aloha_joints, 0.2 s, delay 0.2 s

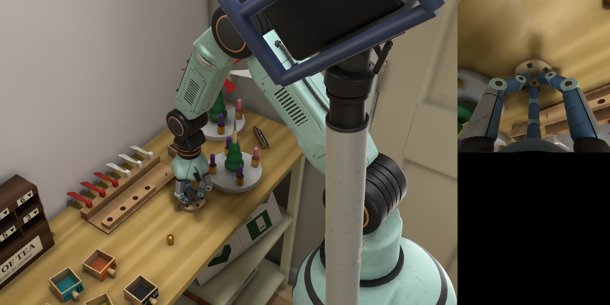R joints 6 35 114 2 24 -34, 423 -52 808, -1 0 -100, 90 43 -1, 14, tips 0 -14 147, 13 8 146, -13 8 147. Torso joints 271. Base. Camera -197 725 1815, 41 -63 -65, -83 -55 1
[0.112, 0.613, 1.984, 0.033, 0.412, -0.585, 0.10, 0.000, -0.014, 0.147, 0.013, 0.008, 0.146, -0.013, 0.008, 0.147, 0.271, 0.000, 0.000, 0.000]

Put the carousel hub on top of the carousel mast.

[0.129, 0.560, 1.982, 0.035, 0.468, -0.599, 0.00, 0.000, -0.002, 0.141, 0.001, 0.000, 0.139, 0.002, -0.001, 0.138, 0.271, 0.000, 0.000, 0.000]
